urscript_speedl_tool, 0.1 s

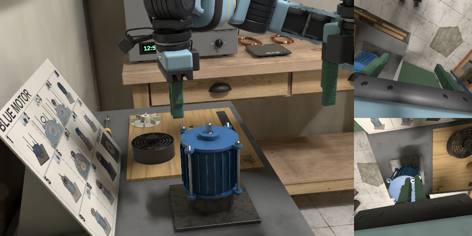R -16 278 752, 0 100 0, -19 0 98, 9. L 248 228 578, 0 100 0, 29 0 -96, 110. Base. Camera 479, -2 36 93, 100 6 0

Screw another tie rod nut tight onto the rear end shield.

speedl(in_tool([0.006, -0.181, 0.020, -0.01, -0.01, -0.87]), a=5) # right
rq_move(240) # right
speedl(in_tool([0.000, 0.000, 0.000, 0.00, 0.00, 0.00]), a=5) # left
rq_move(0) # left
set_base([0.000, 0.000, 0.00])
